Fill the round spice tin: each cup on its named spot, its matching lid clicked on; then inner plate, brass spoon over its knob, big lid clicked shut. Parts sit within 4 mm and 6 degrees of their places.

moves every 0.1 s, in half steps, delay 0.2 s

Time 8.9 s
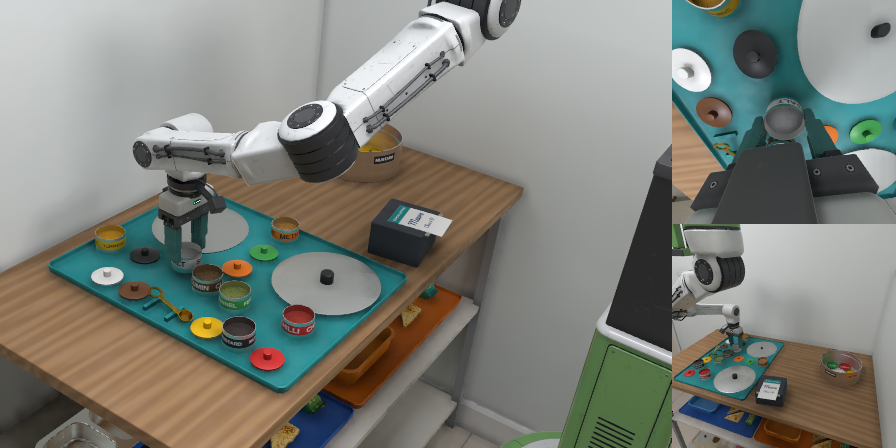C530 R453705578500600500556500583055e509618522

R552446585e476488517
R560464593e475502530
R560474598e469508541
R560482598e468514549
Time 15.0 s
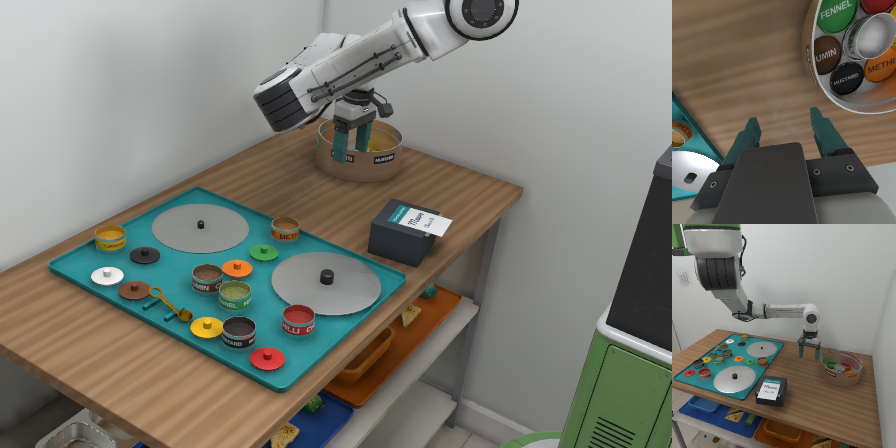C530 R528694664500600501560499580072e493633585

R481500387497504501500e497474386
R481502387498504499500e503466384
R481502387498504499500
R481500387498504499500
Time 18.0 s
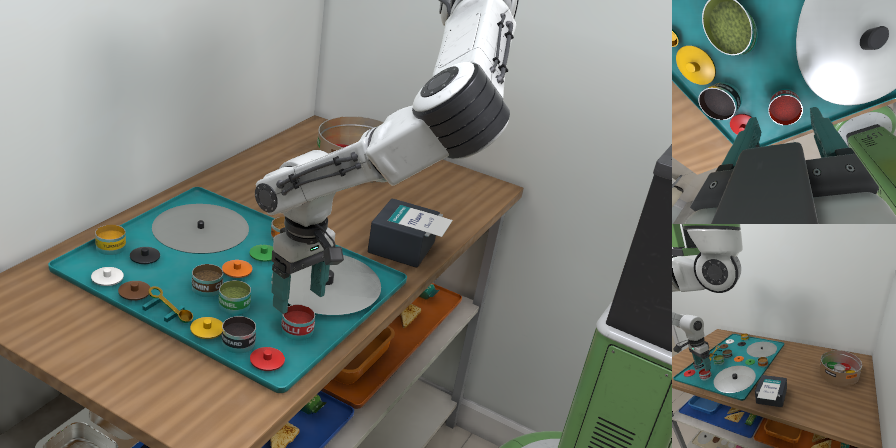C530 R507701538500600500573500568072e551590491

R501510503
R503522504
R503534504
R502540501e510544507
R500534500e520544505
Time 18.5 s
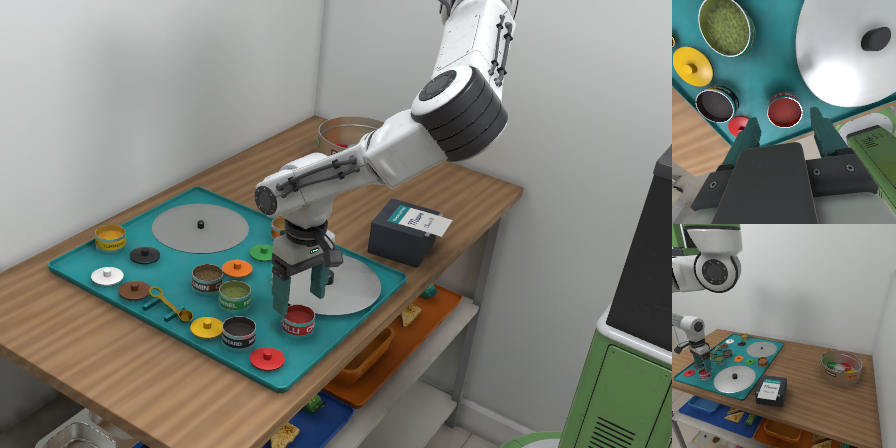C530 R507704538500600500573500568072e551594492

R500520500e520534505
R500508500e513516502
R500502500
hold
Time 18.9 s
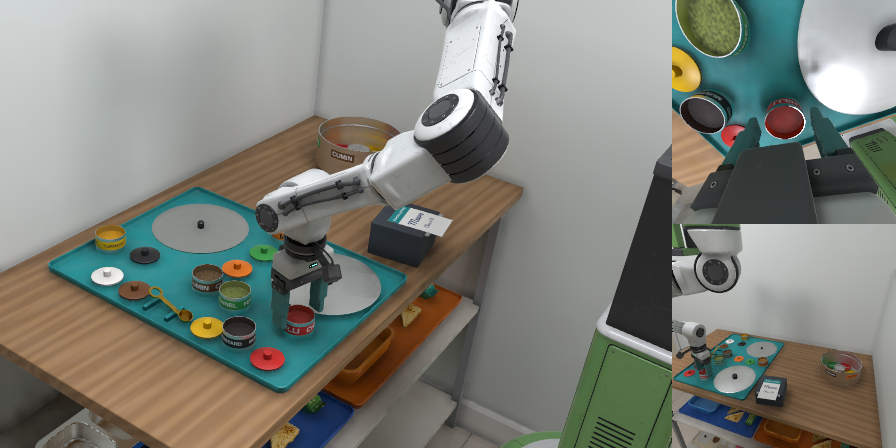C530 R507710538500600500573500568072e554601493

R500498500500500500473
hold
R500500500
hold
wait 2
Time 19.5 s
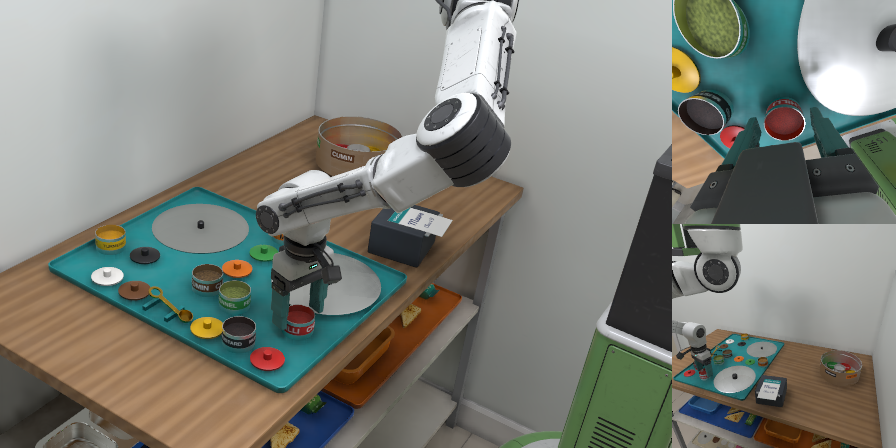C530 R507710538500600500573500568070e554601493

hold
hold
hold
hold
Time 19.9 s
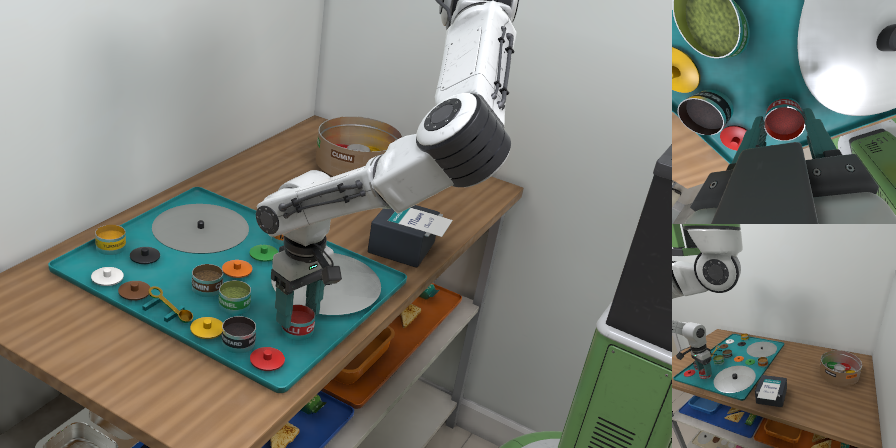C530 R507710538500600500573500568055e554601493

Re513512502
Re536532504
Re553550510
Re557554514
Re551552518
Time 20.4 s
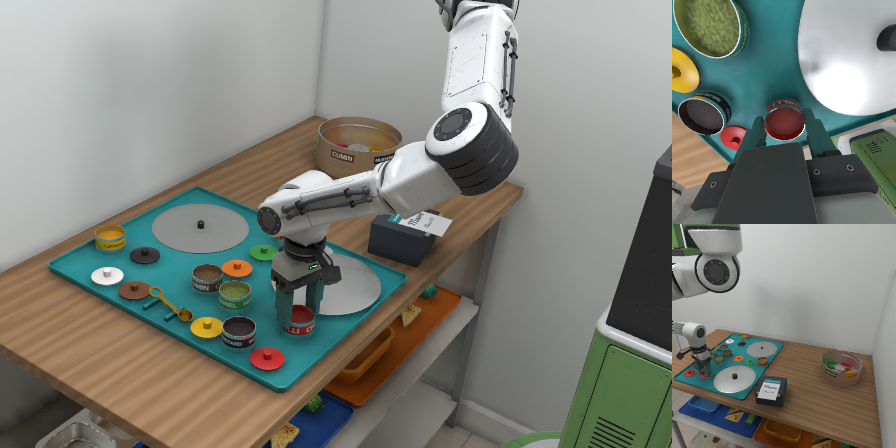C530 R507710538500600500573500568055e561607494

hold
hold
hold
R501482503
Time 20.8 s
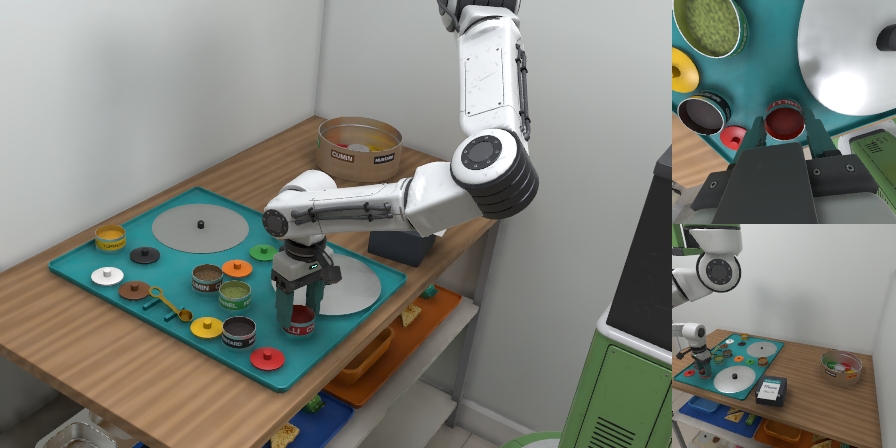C530 R507710538500600500573500568055e567613496

R502462510
R504438529
R505426554
R507430579
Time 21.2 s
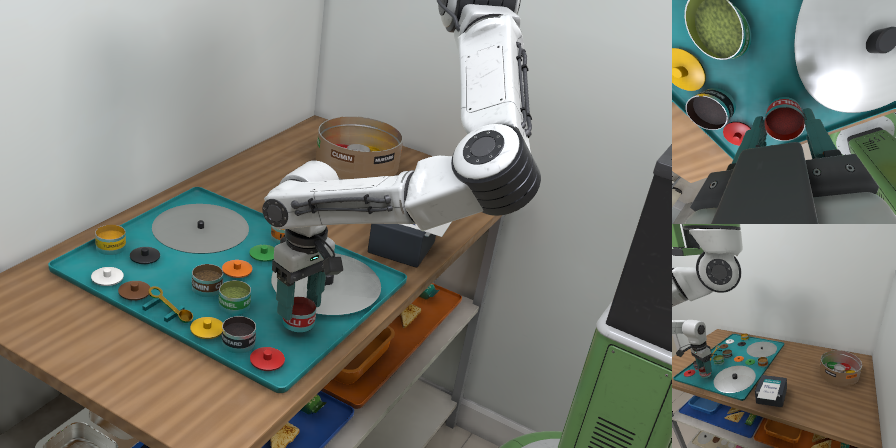C530 R508703541500600500573500568055e567610495

R509446596e455520510
R510462605500502500500e445538518
R511472607e433548528
R511480610500504500500
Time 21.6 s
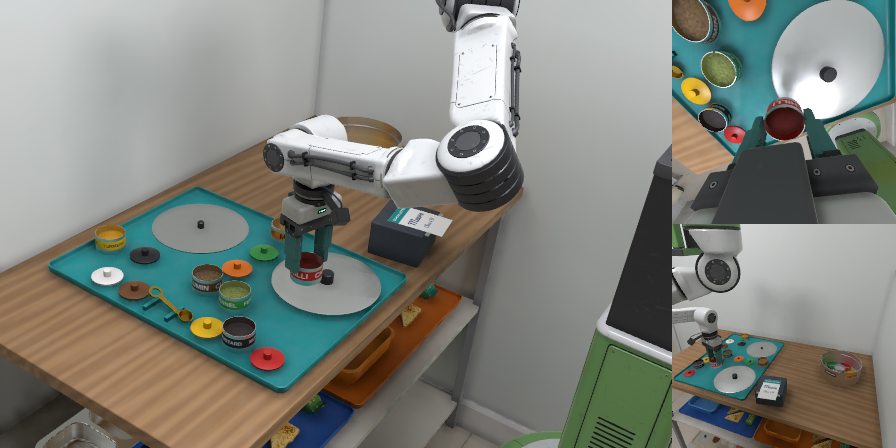C530 R509691560500600500574500568055e559613496

R512488613
R511492612
R511494612500502500500
R512496613500504500500
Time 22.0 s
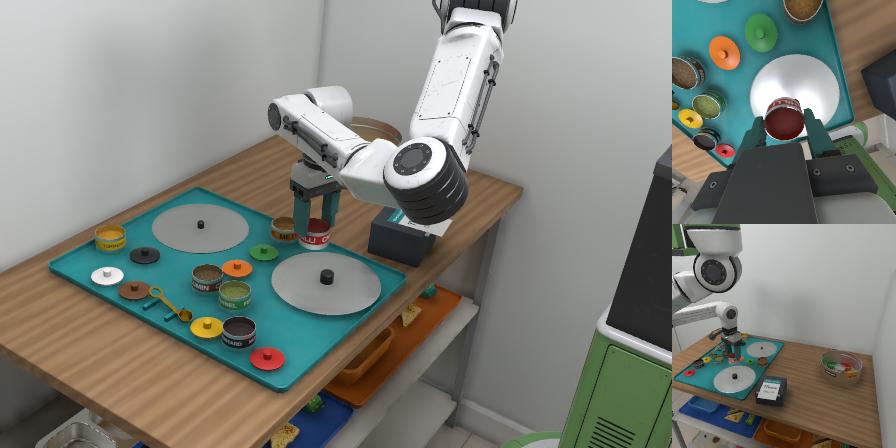C530 R512688583500600500575500566055e542625506

R512498613
R512500613502502501500e425552597
R511500612502502501500e406522599
R511500610500504500500e398506606
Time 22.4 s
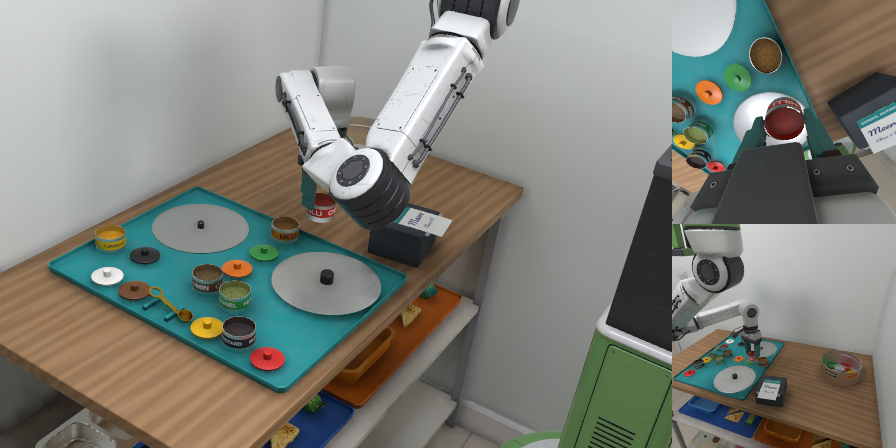C530 R514688607500600500576500565055e525638525

R511500612e403498613
R512500613503502499500e415492617
R511498612503504499500e431490620
R511498612e458504620
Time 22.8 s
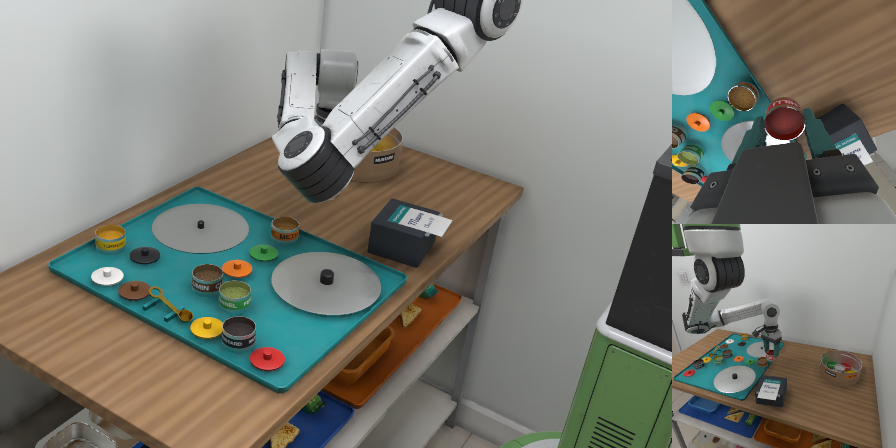C530 R517688630500600500577500564055e505638549

R511498612502502501500e478512620
R511500612502502501500
R511500612502504501500
R509498611
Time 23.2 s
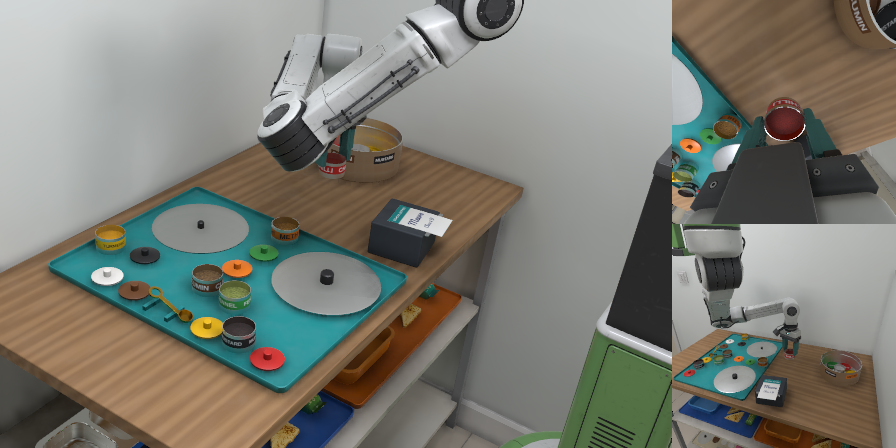C530 R519688654500600500579500562055e498639574

R509498611502502501500
R508500613502502501500e503482610
R510500613502504501500e505474609
R508498613e511472607
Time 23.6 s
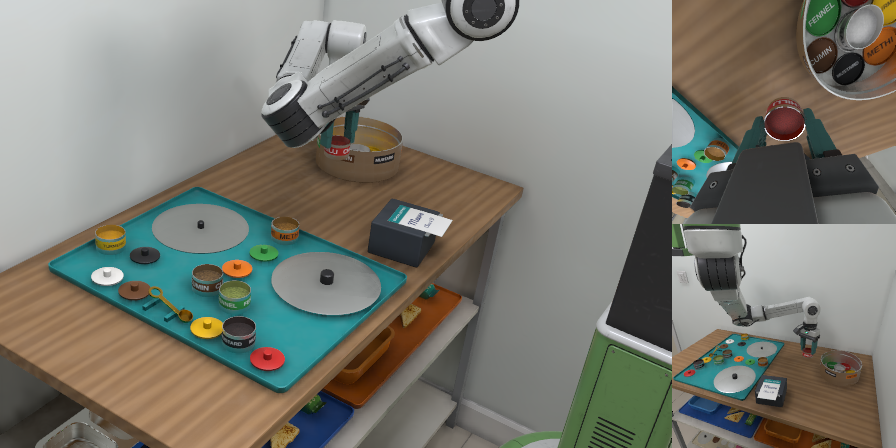C530 R521688677500600499580500561055e498638598

R508498613502504501500e519470604
R508498613e526466603
R508496613e531462602
R506498612504502502500e537460598
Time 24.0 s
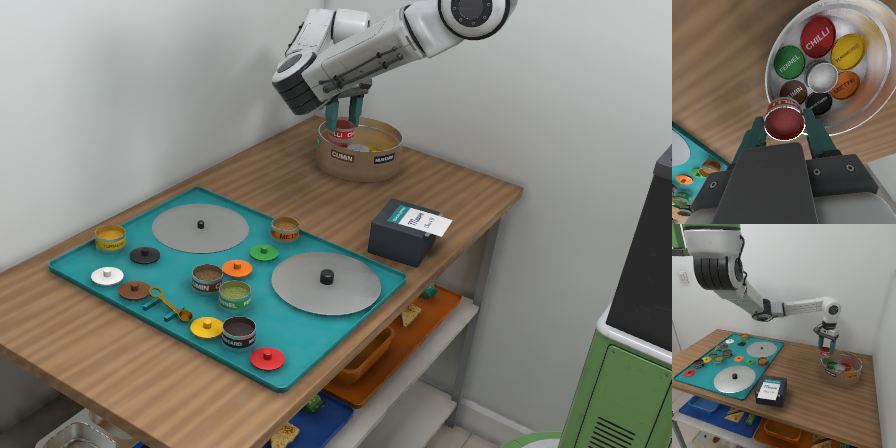C530 R524688701500600499581500559055e502632621

R504498606504504502500e548464594
R502496583e544472574
R500496555
R498498528
